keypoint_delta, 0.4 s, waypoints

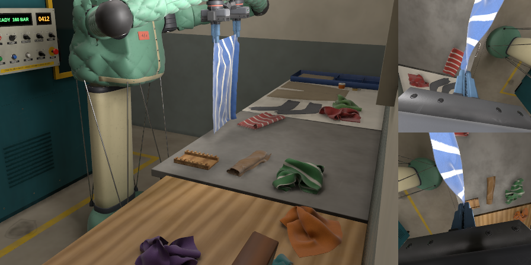R 71 138 1607, 5 100 -3, 89 -5 -45, 2. L 178 130 1818, 7 100 4, -89 5 46, 2. Base. Camera 1393, 1 32 95, 100 -2 0

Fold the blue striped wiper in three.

R500500500504500498496500502 L499500501506501496498501501 B500500500
